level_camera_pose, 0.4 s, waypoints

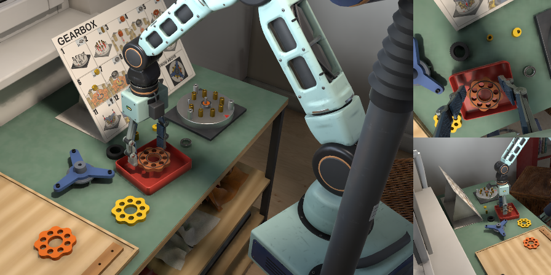R -117 852 986, 0 100 0, 70 0 71, 80. Base. Camera 903, 2 63 77, 100 -4 0
R471713497500600500570500571080 B500500500

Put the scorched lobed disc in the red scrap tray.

R471719497500600500570500571070
